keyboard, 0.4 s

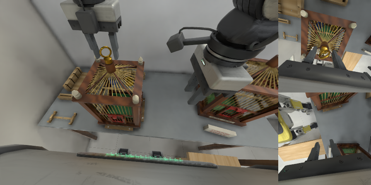R 148 218 147, 1 100 0, 9 0 100, 34. L -102 169 266, 0 100 0, 99 0 -11, 50. Base. Head 4 55. Camera 551, 0 82 58, 100 0 0

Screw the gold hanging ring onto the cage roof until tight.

L> q45
